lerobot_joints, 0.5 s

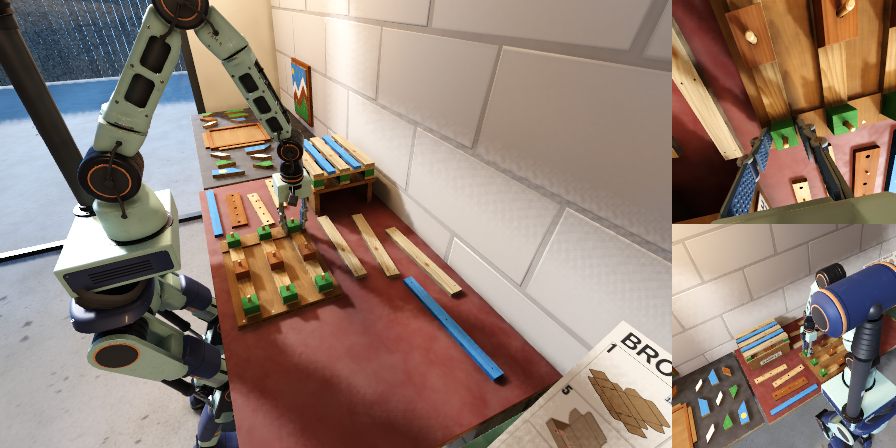R joints 1 30 1 125 22 27 70, 415 51 42, -1 18 -98, -100 0 1, 45. Torso joints 352. Base. Camera 222 -754 630, 31 75 -59, 92 -39 -1
{"j1.pos": 0.9, "j2.pos": 30.1, "j3.pos": 1.1, "j4.pos": 125.3, "j5.pos": 22.3, "j6.pos": 26.7, "j7.pos": 70.1, "grip.pos": 33, "t1.pos": 352.3, "forward.pos": 0.0, "left.pos": 0.0, "turn_left.pos": 0.0}

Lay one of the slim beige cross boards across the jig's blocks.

{"j1.pos": 0.2, "j2.pos": 28.1, "j3.pos": 0.4, "j4.pos": 125.4, "j5.pos": 21.7, "j6.pos": 28.6, "j7.pos": 71.0, "grip.pos": 33, "t1.pos": 352.8, "forward.pos": 0.0, "left.pos": 0.1, "turn_left.pos": 0.0}
